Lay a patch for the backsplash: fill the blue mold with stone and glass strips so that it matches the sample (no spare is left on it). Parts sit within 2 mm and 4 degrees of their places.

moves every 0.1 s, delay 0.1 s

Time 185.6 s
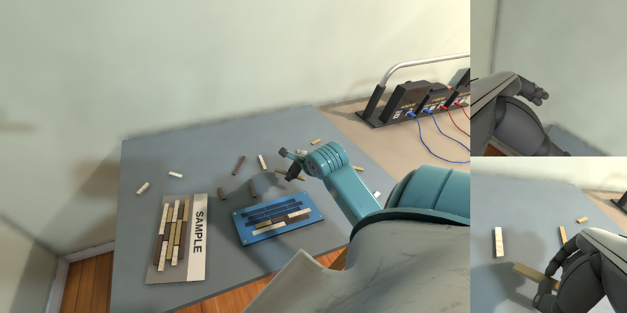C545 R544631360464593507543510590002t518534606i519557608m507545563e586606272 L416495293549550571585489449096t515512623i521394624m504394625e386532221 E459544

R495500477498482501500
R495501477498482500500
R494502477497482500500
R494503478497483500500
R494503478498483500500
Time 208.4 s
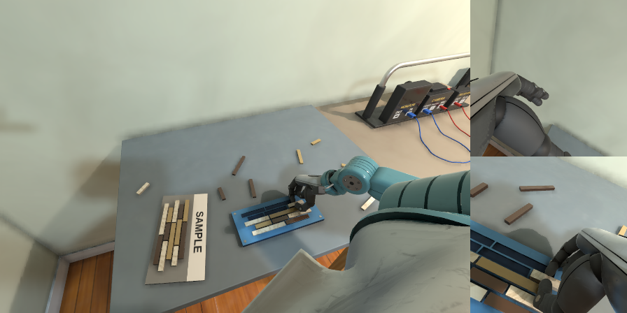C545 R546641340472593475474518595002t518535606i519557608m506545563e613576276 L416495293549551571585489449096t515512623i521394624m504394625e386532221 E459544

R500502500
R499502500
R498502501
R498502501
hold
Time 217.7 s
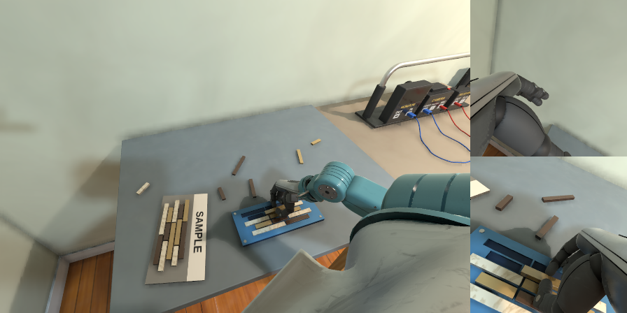C545 R531641335473593475476518595002t518535606i518557608m506545563e605589274 L416495293549551571585489449096t515512623i521394624m504394625e386532221 E459544

R500502500
R499502500
R498502500
R498502501
R498502501
hold
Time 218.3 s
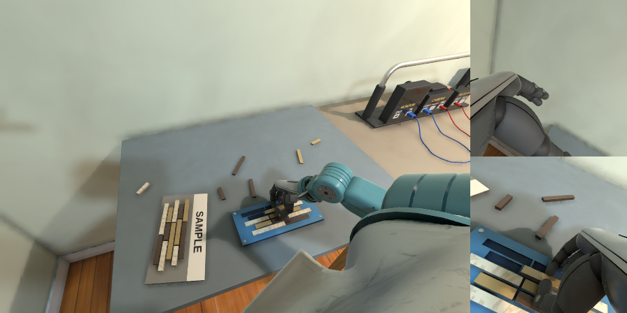C545 R531641335473593476476518595002t517534606i518557608m506545563e604589275 L416495293549551571585489449096t515512623i521394624m504394625e386532222 E459544

Rt501504498i501496497
Rt500502499i500499499
Rt500499500i500501500
Ri500502500
Rt500498500i500503500
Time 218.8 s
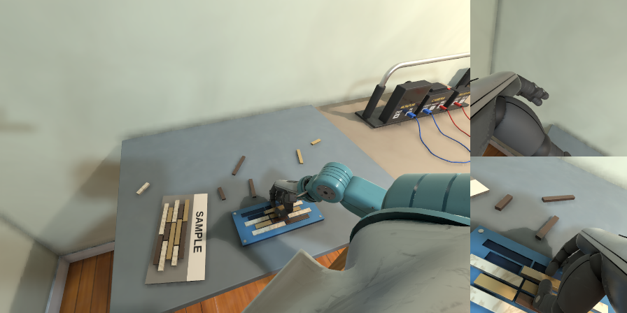C545 R530641335473593476476518595003t517534606i519557608m506545563e604589275 L416495293549551571585489449096t515512623i521394624m504394625e386532222 E459544

Rt500497501i499504501
Rt500496501i499504501
Rt500497500i499504501
Ri499504501
Ri499504501
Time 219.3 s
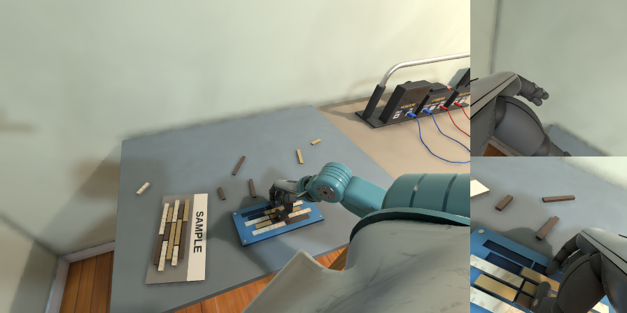C545 R530641335472593476476518595008t517530606i518560607m506545563e604589275 L416495293549550571585489449096t515512623i521394624m504394625e386532222 E459544

Rt500501500i499504502
Rt500502500i499504502
hold
R500501500t500498500i499508501m500500502
R499498500499499500500m500499506
R497494501500497500500i499507501m500498507
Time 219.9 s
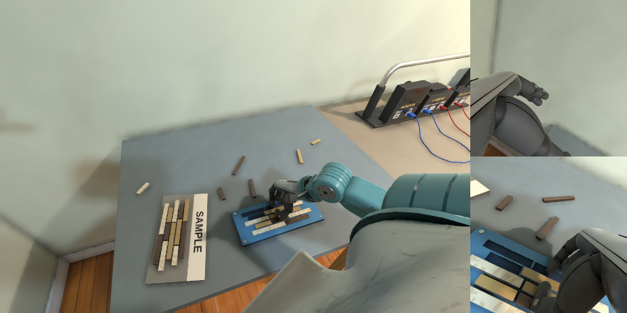C545 R530641335473593475475518595011t517529606i517566608m506544565e604589275 L416495293549551571585489449096t515512623i521394624m504394625e386532222 E459544

R494490504500494500500m500499507
R491488505500490501500i500498499m500500505e504489522
R488489507501486501500i501496499m500501504e504487528
R485491508501483501500
R483493509501482502500i500498500
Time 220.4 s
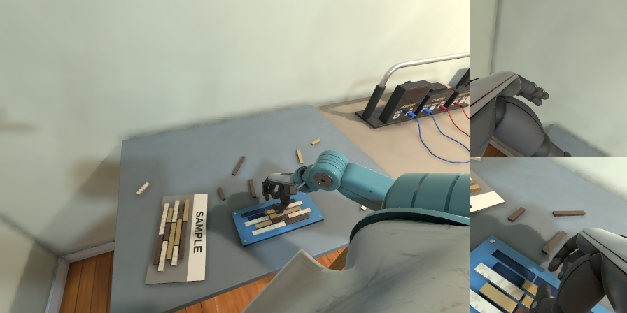C545 R525635338477593471456516588012t517528606i518566608m506544574e606584287 L416495293549551571585489449096t515512623i521394624m504394625e386532221 E459544

R482494509501482502500m500500501
R482495509501481502500
R483495509501481502500
R483496510501481502500
R483497509501481502500
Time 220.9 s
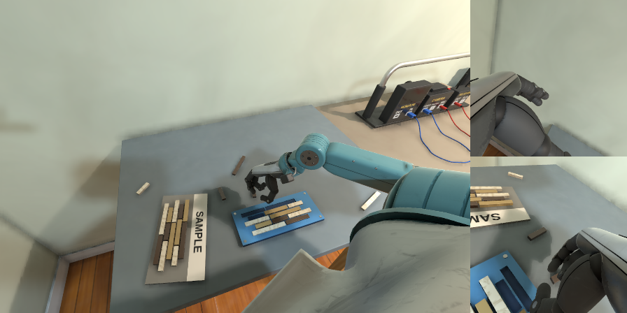C545 R516633342485593466428513568011t517529606i517565608m506544574e602579303 L416495293549551571585489449096t515512623i521394624m504394625e386532221 E459544

R483498509501482502500
R483499509501482502500
R483499509500481502500
R483499508500481502500
R483499508500481502500
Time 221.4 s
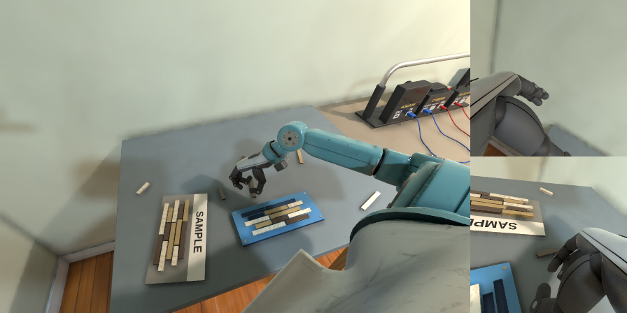C545 R508632347494593464409510540011t517529606i517565608m506544574e591581315 L416495293549551571585489449096t515512623i521394624m504394625e386531221 E459544

R483499508500481503500
R483500508500482503500
R483501508501482502500
R483502508501481502500
R483502507500481502500
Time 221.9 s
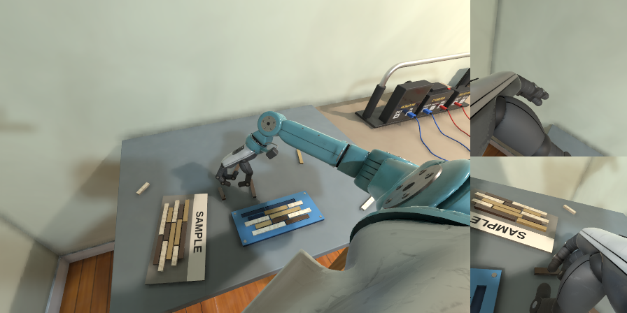C545 R499632351503593463400506507011t517529606i517565608m506544574e575586322 L416495293549551571585489449096t515512623i521394624m504394625e386532221 E459544

R483502507499481502500
R483503507500481501500
R484504506500482501500
R486504504500484501500
R489505503499487501500
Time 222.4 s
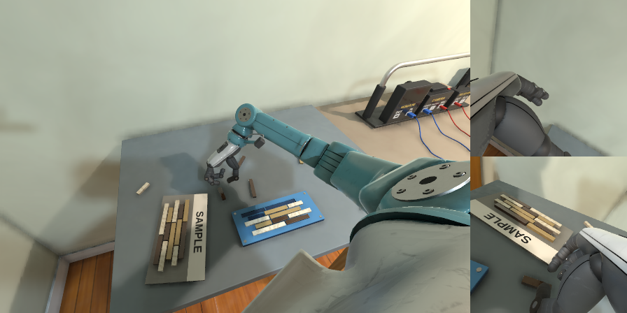C545 R491634354512593465403503474011t517529606i517565608m506544574e556586329 L416495293549551571585489449096t515512623i521394624m504394625e386532221 E459544

R492505501500491501500
R496505500500495501500
R499504499500497500500
hold
hold
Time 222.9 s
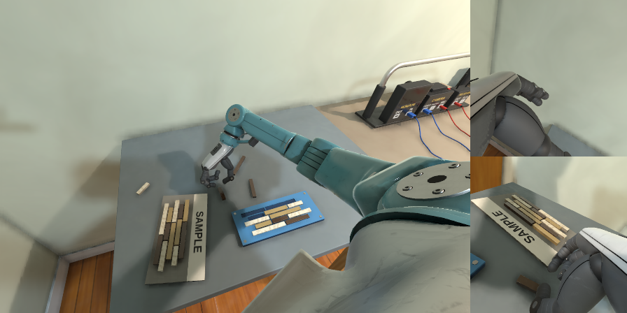C545 R489636354515593465407502465011t517529606i517565608m506544574e549585330 L416495293549551571585489449096t515512623i521394624m504394625e386532221 E459544

hold
R501505498500501500500
R502510495500502500500t500502500i500498500
R503513493500503500500i500498499m500500499
R503514492500503500500i500498500m499500500
R502512493500502500500i500498499
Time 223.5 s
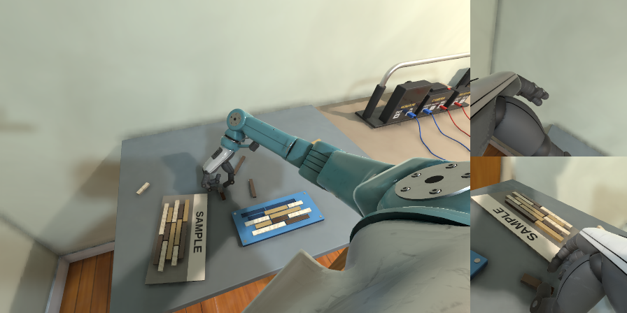C545 R490640352514593465405502468009t517530606i518564608m506544574e552588328 L416495293549551571585489449096t515512623i521394624m504394625e386532221 E459544

R501509495t500503499i500497499m500500498
R501506497t500499500i500499500m501500500
R501503498t500500501i500501500m500500501
Rt500499501i500501501
R500501500
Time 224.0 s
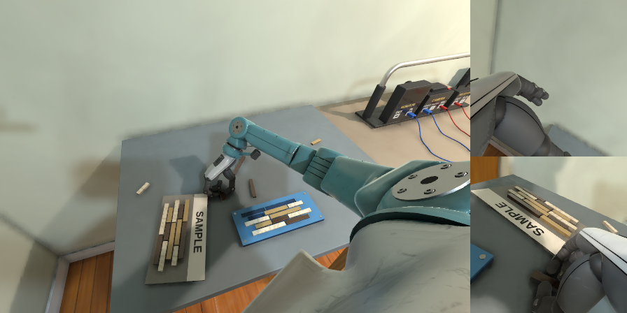C545 R491644350513593465405502469007t517531607i518563607m506543574e553589327 L416495293549551571585489449096t515512623i521394624m504394625e386532221 E459544

hold
Rt500505500i500495500
hold
Ri500495500
Ri501494500
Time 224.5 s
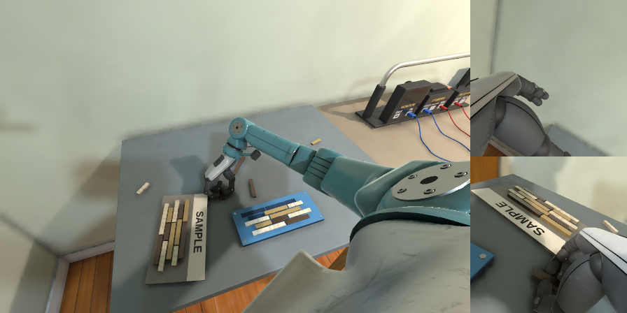C545 R490644350513593465405502469002t517535607i518560608m506543574e553589327 L416495293549551571585489449096t515512623i521394624m504394625e386532221 E459544

Rt500498499i500498499
Rt501501498i501497497m500500498
Rt501504496i501496496m500500497
Rt501505497m500500497
R500498500500501500500t500505498i501495498m500500497
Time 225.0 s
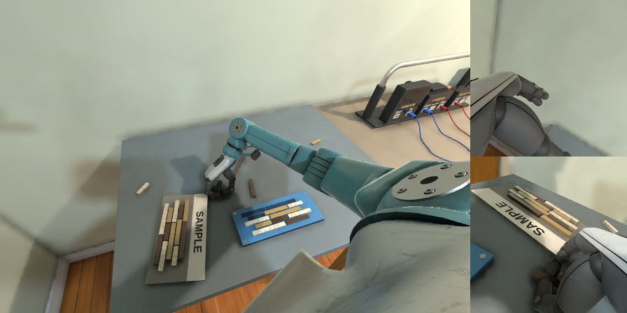C545 R490644350513593465405502469001t518534605i519557607m506543572e553589327 L416495293549551571585489449096t515512623i521394624m504394625e386532221 E459544

R501494499m500500497
R503491498500503500500m500500497
R504489497501507500500t500506498m500500497
R506488496501511499500
R509489494500515498500i501494497m500500497
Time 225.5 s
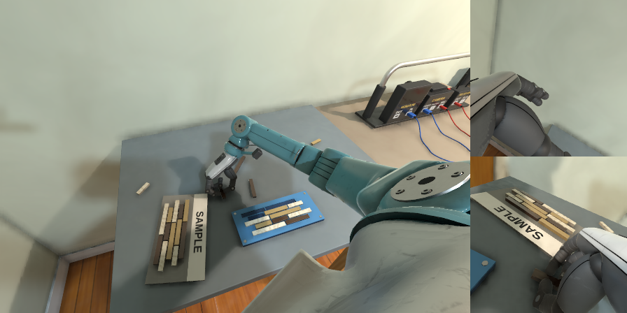C545 R492640349511593465403502476001t518535606i519557608m506544567e560589325 L416495293549551571585489449096t515512623i521394624m504394625e386532221 E459544

R510491493500517498500
R511493492501518499500m500500497
R511494492501519499500
R511495492500519498500
R511496492500519498500t501505498m500501499
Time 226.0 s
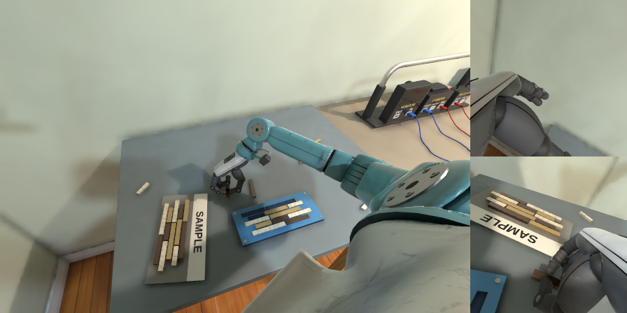C545 R497636345503593464400506508001t517535606i519557608m506544564e577588319 L416495293549550571585489449096t515512623i521394624m504394625e386532221 E459544

R511497492500518498500
R511498492500518498500
R510498492500519498500
R510498491499519498500
R511499491499518498500
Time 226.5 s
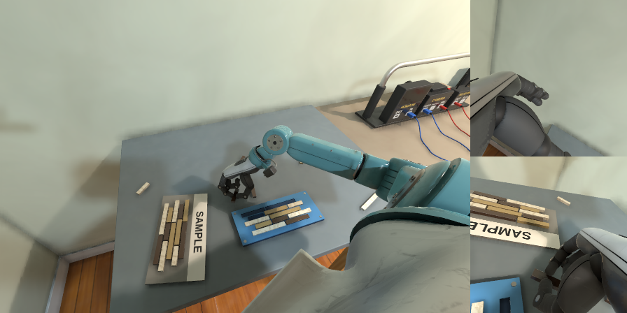C545 R502634341494593465409509541002t518535606i519557608m506545563e590584313 L416495293549550571585489449096t515512623i521394624m504394625e386532221 E459544

R511499492499518498500
R510500492500519498500
R510500491500519498500e515495486
R511501491499518498500
R511501492499518498500
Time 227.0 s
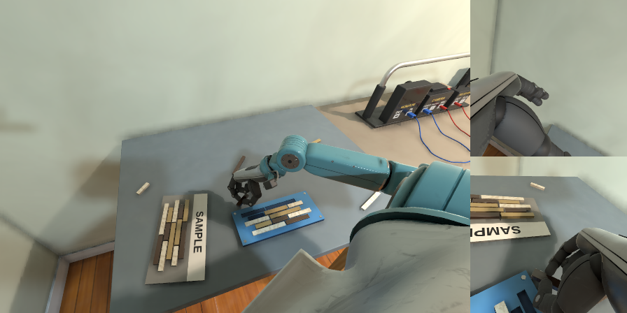C545 R507634337486594468428513568002t518535606i519557608m506545563e599581306 L416495293549550571585489449096t515512623i521394624m504394625e386532221 E459544

R510502491499519499500
R510502491498519499500
R511502491498519498500
R510503492499518498500
R509504493499517498500
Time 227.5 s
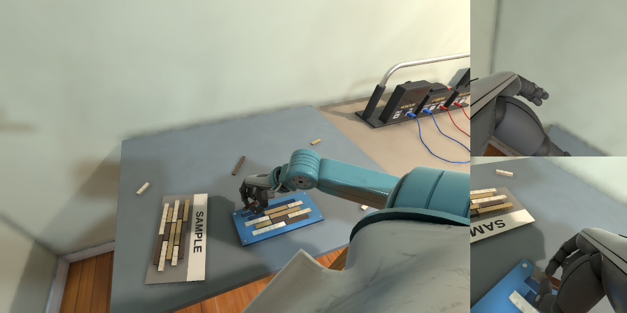C545 R512635332477593472456516588002t518535606i519557608m506545563e601587293 L416495293549551571585489449096t515512623i521394624m504394625e386532221 E459544

R508505494499514498500
R507506494499511499500
R505506496499508499500
R502505498
R500503499500501500500
